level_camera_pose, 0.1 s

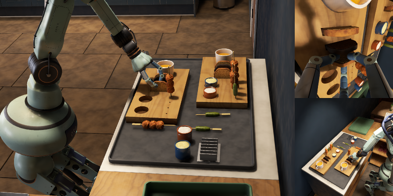R -28 960 1808, 54 82 -18, 56 -51 -65, 27, tips 0 -21 146, 18 11 146, -20 11 147. Base. Camera 1837, -4 50 87, 100 7 0
R493740702554582482556449435027t500500500i500500500m500500500 B500500500

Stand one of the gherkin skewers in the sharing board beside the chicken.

R493739702554582482556449435028
